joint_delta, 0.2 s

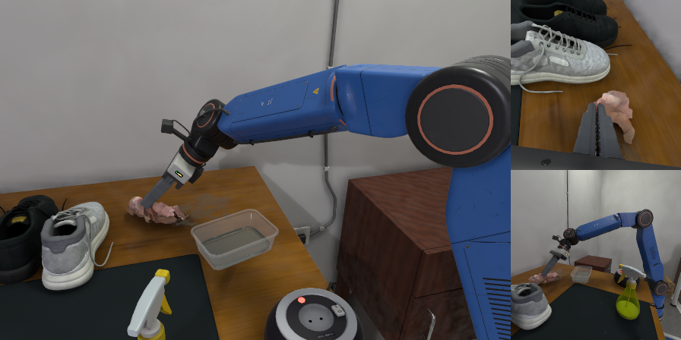R joints 60 21 92 -139 -41 -65, 800 -750 70, 63 -23 -74, -34 -94 0, 3. Camera 772 84 562, -25 -86 -45, -96 27 1

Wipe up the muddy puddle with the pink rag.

R488489469468473552502
